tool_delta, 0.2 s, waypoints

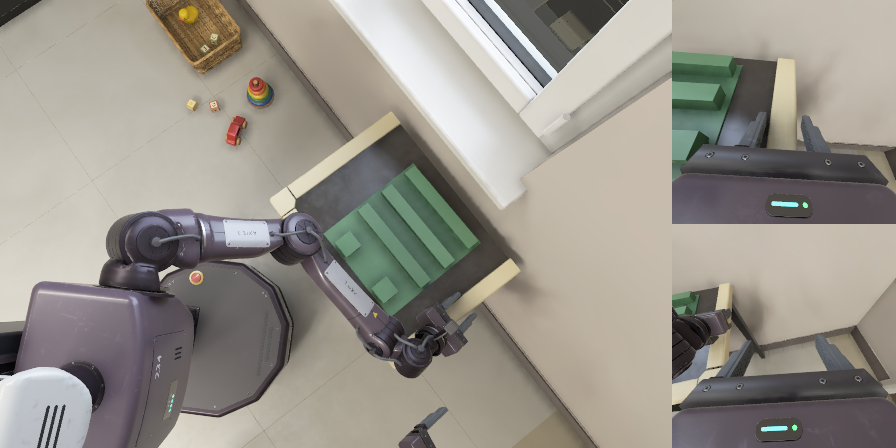R 240 1067 -275, 71 58 39, 48 0 -88, 90. L 298 1174 -16, 67 55 50, 60 0 -80, 50. Base. Camera 1193, 0 99 16, 100 0 0

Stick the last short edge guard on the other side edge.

R500500500500500500500 L507506496500501500500 B500500500
